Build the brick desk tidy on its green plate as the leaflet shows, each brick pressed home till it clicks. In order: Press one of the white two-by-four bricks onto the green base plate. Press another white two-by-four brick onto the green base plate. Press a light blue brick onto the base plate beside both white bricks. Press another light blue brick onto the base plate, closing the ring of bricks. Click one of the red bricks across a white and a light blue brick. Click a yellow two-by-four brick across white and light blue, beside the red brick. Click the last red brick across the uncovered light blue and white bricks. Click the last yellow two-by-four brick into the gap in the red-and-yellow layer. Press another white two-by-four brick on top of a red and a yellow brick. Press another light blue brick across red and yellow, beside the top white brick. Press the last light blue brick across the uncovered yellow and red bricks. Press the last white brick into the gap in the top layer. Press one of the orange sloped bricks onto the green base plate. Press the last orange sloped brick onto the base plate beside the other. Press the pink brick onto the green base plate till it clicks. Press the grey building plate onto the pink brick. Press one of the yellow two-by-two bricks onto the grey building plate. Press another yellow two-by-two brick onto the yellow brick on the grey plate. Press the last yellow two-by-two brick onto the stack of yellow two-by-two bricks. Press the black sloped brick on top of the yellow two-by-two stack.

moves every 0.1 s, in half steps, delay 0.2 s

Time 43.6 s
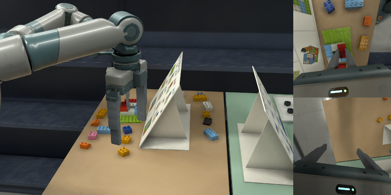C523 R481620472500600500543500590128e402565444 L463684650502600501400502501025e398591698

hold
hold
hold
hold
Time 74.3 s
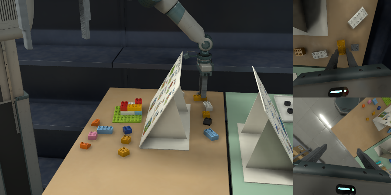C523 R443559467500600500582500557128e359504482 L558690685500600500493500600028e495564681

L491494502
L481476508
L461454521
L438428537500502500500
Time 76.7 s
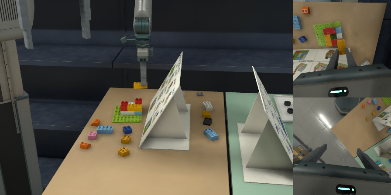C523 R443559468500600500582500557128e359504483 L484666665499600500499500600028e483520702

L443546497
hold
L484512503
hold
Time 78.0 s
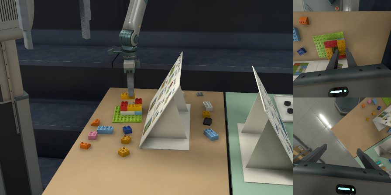C523 R443559467500600500582500557128e359504483 L471677663500600500501500600028e487534700

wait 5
L497510500
L496522498500502500500
L497528497
L497526497
L499522496
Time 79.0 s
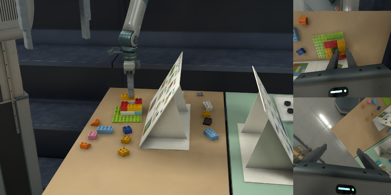C523 R443559468500600500582500557128e359504483 L471678663500600500501500600028e487536699

L499520498
L496534498499500496500
L492548499498500494500
L490546498499500493500
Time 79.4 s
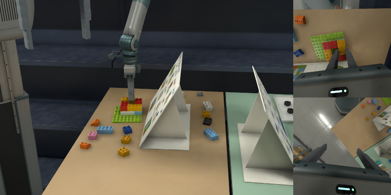C523 R443559468500600500582500557128e359504483 L472683663500600500502500600028e488540698

L492538499
L494522499497500503500
L496504501495500507500
L496500501
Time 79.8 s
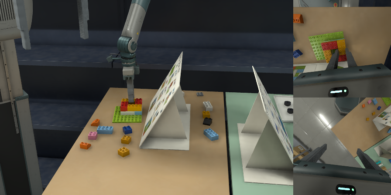C523 R442559467500600500582500557128e359504483 L472684663504600502501498600028e489542697

hold
L496500501497500503500
hold
hold
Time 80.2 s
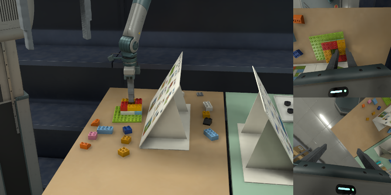C523 R443559468500600500582500557128e360504483 L472684663501600501502499600028e489541697

hold
hold
hold
L497492500
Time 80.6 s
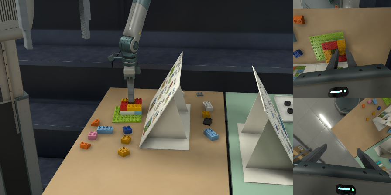C523 R443559467500600500582500557128e359504483 L471684663500600500502500600028e489541697

L497484500
hold
L497490500
L497500500
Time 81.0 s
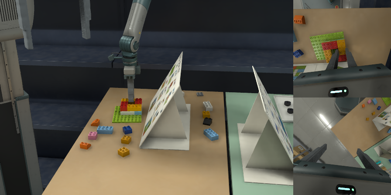C523 R443559468500600500582500557128e359504483 L471683663500600500502500600028e489540698

L496506498
L497514500
L494522499
L493532501500500497500
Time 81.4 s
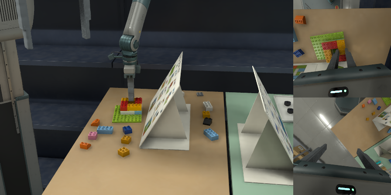C523 R443559468500600500582500557128e359504483 L472683663500600500502500600025e488540698

L493540501501500494500
L493542501501500494500
L493540501
L496522501501500502500
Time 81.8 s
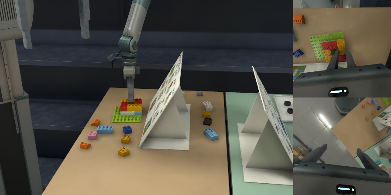C523 R442559467500600500582500557128e359504483 L471684663502600500501500600025e489541697

L497506503499500506500
L497502503501500507500
hold
hold
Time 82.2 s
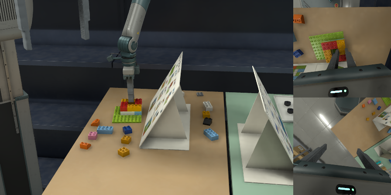C523 R442560467500600500582500557128e360504483 L471684663502600500501500600025e489541697

hold
hold
hold
L497500503500500500510
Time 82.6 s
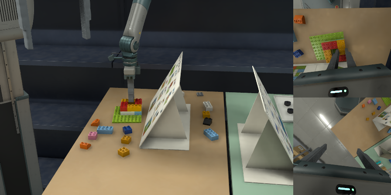C523 R443559468500600500582500557128e359504483 L471684663500600500501500600025e489541697

L497498503500500500506
hold
hold
L497492500500500500497
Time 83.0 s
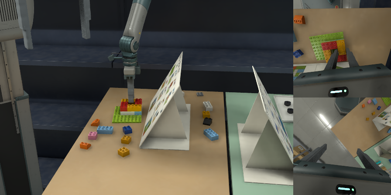C523 R443559467500600500582500557128e359504483 L471684663500600500501500600035e489541697

L497488500
L497474500
L498458501
L502436506500494500500
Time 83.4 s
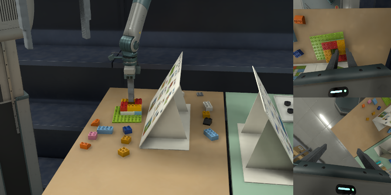C523 R443559467500600500582500557128e359504483 L471683663500600500501500600029e489540698

L510424512500484500500
L521420519500472500503e467420529
L530424525500460500500
L537428530500452500500
